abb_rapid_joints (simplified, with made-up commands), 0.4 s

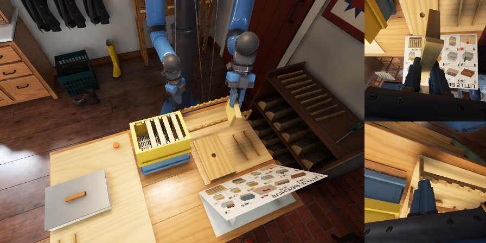R joints 4 -22 124 7 -92 -33, 334 -208 172, 18 10 -98, -50 87 0, 0. L joints -31 22 105 -4 -97 11, 564 -54 352, 45 -19 -87, 31 95 -4, 19. Torso joints 829. Base. Camera 920 -437 921, -51 22 -83, 35 93 4
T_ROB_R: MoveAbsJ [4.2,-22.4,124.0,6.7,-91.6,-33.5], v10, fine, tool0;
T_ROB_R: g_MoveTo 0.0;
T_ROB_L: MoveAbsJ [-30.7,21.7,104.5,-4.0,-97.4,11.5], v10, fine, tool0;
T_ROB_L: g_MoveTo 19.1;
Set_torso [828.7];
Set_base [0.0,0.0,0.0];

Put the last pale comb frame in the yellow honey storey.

T_ROB_R: g_MoveTo 0.2;
T_ROB_L: MoveAbsJ [-38.1,24.2,106.2,-16.7,-103.9,26.0], v150, fine, tool0;
T_ROB_L: g_MoveTo 0.0;
Set_base [0.0,-0.1,0.0];
